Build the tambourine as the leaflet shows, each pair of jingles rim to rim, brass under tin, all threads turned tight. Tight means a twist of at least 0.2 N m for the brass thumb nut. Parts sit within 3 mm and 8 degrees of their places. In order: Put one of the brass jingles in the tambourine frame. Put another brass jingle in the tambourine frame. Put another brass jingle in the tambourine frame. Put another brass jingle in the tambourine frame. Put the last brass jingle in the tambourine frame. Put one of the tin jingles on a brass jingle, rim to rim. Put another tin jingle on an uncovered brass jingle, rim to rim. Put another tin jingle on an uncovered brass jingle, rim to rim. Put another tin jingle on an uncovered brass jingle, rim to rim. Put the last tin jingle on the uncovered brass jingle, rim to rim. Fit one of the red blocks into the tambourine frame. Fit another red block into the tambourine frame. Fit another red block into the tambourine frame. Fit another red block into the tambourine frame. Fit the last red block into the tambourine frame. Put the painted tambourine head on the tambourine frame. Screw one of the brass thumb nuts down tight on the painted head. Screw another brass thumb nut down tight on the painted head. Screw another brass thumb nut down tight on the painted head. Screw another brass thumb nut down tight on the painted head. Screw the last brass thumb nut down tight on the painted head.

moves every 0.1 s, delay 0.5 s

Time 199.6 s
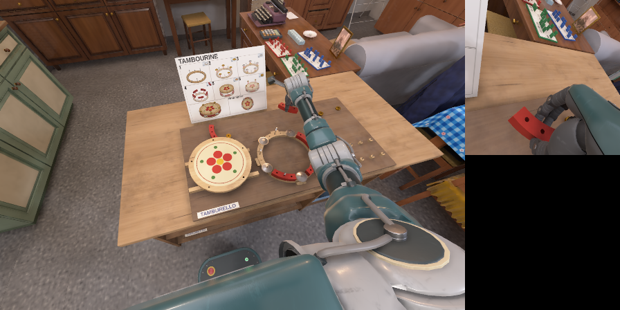C558 R564647410501600500554500584018t515531624i524564625m506565625r490540560l479540555e564602305

R470502451498522500500
R474501460499518500500e457523483
R477501465499516500500r499502499e430528474
R474502462499519500500e407525467
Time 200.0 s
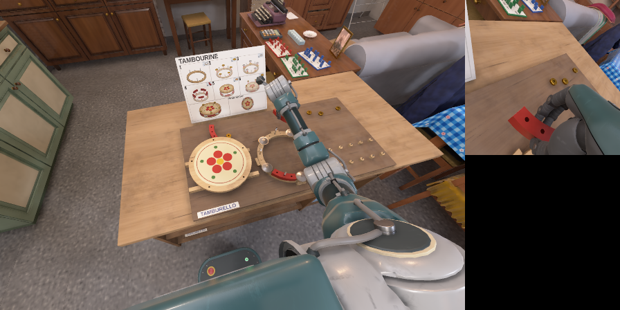C558 R552643390500600501581499559018t515531624i524564625m506565625r490541558l479541553e562612297

R471502456499523500500e403513465
R474505460498521499500e423503471
R482508472498515499500e453498481
R491508487499508499500e479498491
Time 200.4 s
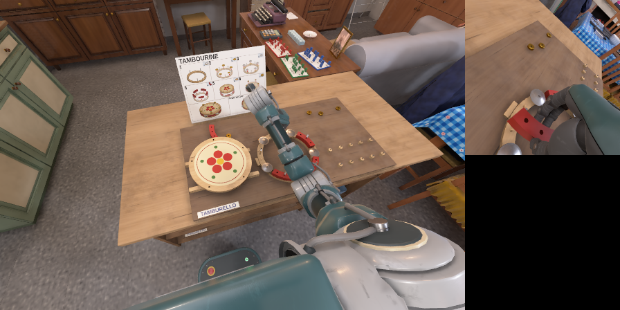C558 R540643371500600502595499533018t514531624i524564625m506565625r490542556l478542551e552621291

R496505495500504499500
R498501498
hold
hold
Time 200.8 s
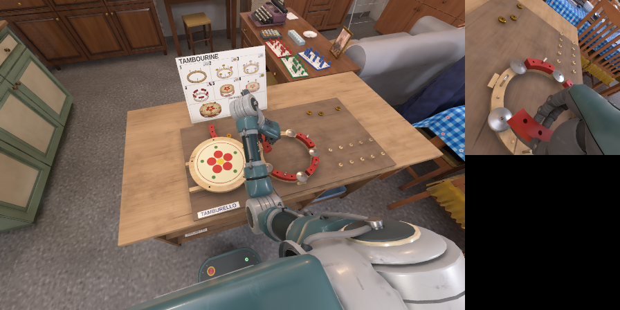C558 R531643355499600501600501506018t514531624i524564625m506565625r490543555l478542551e519627278

hold
R499499499499500500500
R499497500497500499500e495496505
R500496501496500498500e490494507
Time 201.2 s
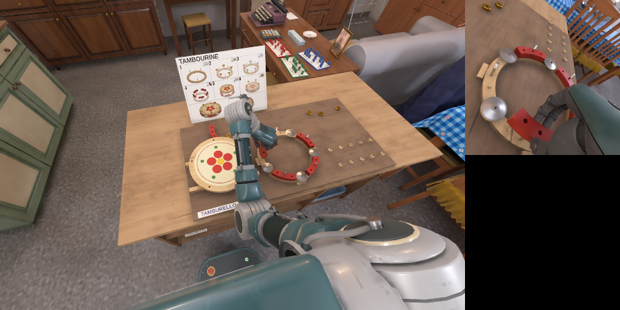C558 R529646352501600500600499498018t514531624i524564625m506565625r490543555l478542551e513627275

R499496501e491495505
R499498500499500499500
R500498499
hold
